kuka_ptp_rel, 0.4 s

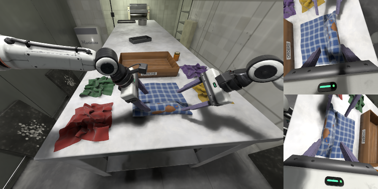R joints 73 71 -67 120 96 -64 -55, 456 -196 90, 30 50 -81, 92 9 39, 82. L joints 109 30 -108 109 99 -47 -13, 459 -24 82, 19 -48 -86, -98 -4 -19, 89. Torso joints 398. Base. Head 0 45. Camera 152 0 429, 71 0 -71, 0 -100 0

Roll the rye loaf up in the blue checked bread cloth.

R: PTP_REL {A1 -7.48, A2 7.66, A3 -0.04, A4 5.29, A5 5.14, A6 16.09, A7 -10.32}
R: GRIP(85.1)
L: PTP_REL {A1 -2.53, A2 5.31, A3 -1.85, A4 8.10, A5 -11.78, A6 9.99, A7 7.56}
L: GRIP(91.7)
